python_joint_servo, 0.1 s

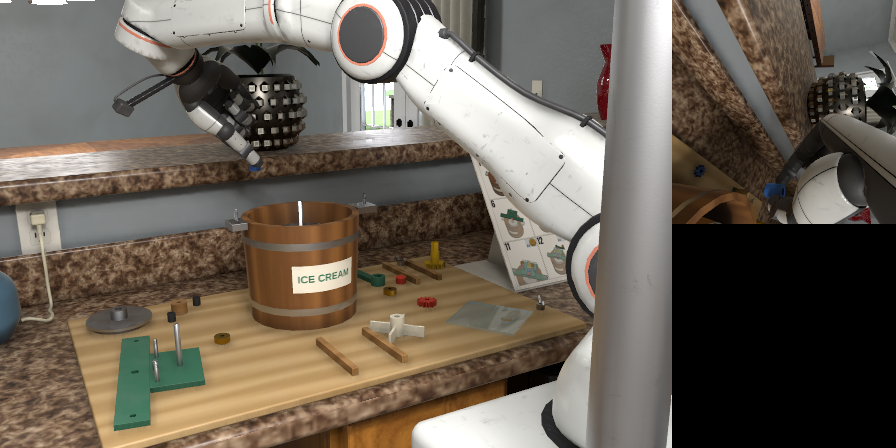R joints -27 46 45 -81 100 -1, 769 145 274, -17 -62 -76, 97 -22 -4, 4, tips 22 49 176, 22 83 178, 10 64 89, -15 61 79, -31 59 72. Torso joints 572. Base. Camera -346 516 430, 88 -42 -24, -44 -90 -3
arm.servo_j([-0.474, 0.809, 0.782, -1.417, 1.738, -0.025])
arm.gripper.move(0.004)
arm.move_thumb(0.022, 0.049, 0.176)
arm.move_index(0.022, 0.083, 0.178)
arm.move_middle(0.010, 0.064, 0.089)
arm.move_ring(-0.015, 0.061, 0.079)
arm.move_little(-0.031, 0.059, 0.072)
torso.move(0.572)
base.move(0.000, 0.000, 0.000)

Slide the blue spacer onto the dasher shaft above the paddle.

arm.servo_j([-0.483, 0.647, 1.025, -1.414, 1.690, 0.083])
arm.gripper.move(0.000)
arm.move_thumb(0.023, 0.060, 0.173)
arm.move_index(0.024, 0.071, 0.174)
arm.move_middle(0.009, 0.064, 0.089)
arm.move_little(-0.030, 0.059, 0.072)
